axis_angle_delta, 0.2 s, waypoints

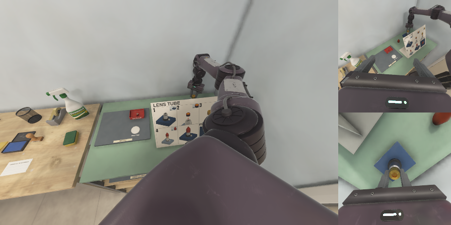R 379 -691 106, 0 0 -100, 99 15 0, 29. L 488 108 564, 12 -81 -57, -99 -9 -7, 110. Base. Head -50 51. Camera 104 -61 709, 41 -49 -77, -77 -64 0

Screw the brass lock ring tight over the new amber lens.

right position: 0.0 0.0 0.1; rotation: 0.15 0.21 0.97 0.3; gripper: 4.4
left position: 0.0 0.0 0.0; rotation: -0.82 -0.56 -0.12 0.1
base: 0.0 0.0 0.0
